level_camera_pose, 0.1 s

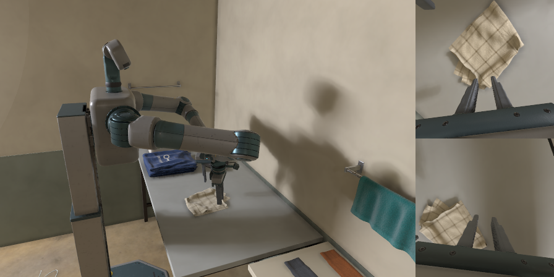R 79 783 1176, 8 100 5, -24 7 -97, 33. L 23 789 1388, 9 100 3, -99 8 14, 33. Base. Camera 900, 1 36 93, 100 -2 0
R520696544508600505476507403033 L506697597509600503401508514033 B500500500

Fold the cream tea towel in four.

R526695545505600505497505400033 L512698599506600501404506527033
